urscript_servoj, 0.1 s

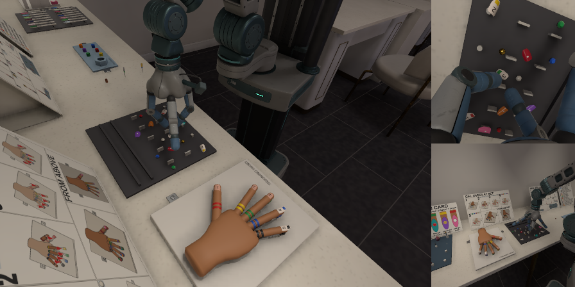R joints -2 11 1 138 -6 39 35, 495 -10 63, 6 7 -100, 76 -65 0, 13, tips 0 -16 157, 124 0 138, 0 16 157, -124 0 139. Torso joints 540. Base. Camera 860 379 510, -60 -38 -70, -61 79 9
servoj([-0.0281, 0.1854, 0.0091, 2.4051, -0.0984, 0.6771, 0.6109])
rq_move(234)
set_thumb([0.000, -0.016, 0.157])
set_index([0.124, 0.000, 0.138])
set_middle([0.000, 0.016, 0.157])
set_ring([-0.124, 0.000, 0.139])
set_torso([0.540])
set_base([0.000, 0.000, 0.0000])

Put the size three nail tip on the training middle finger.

servoj([-0.0283, 0.1842, 0.0392, 2.4125, -0.0947, 0.6400, 0.6072])
set_ring([-0.123, 0.000, 0.139])
set_base([0.000, 0.000, -0.0001])
